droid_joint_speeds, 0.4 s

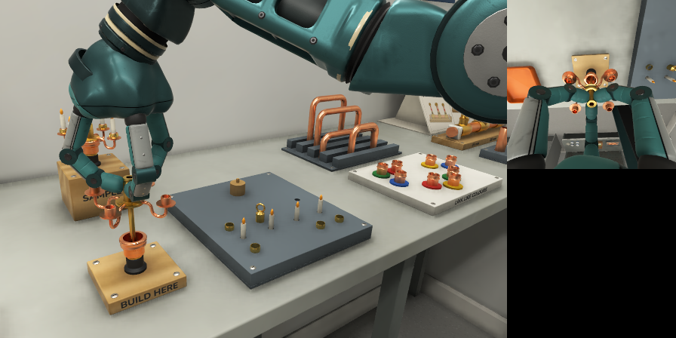R joints -15 18 92 18 -75 153, 516 151 102, 1 0 -100, -73 -69 0, 9, tips 0 -13 135, 11 6 136, -11 6 136. Torso joints 825. Camera 164 362 286, 60 -72 -36, -76 -65 4

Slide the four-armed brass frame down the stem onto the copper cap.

[0.00, 0.00, -0.05, 0.00, 0.05, -0.02, 1.00, 0.000, 0.000, 0.000, 0.000, 0.000, 0.000, 0.000, 0.000, 0.000, 0.000]
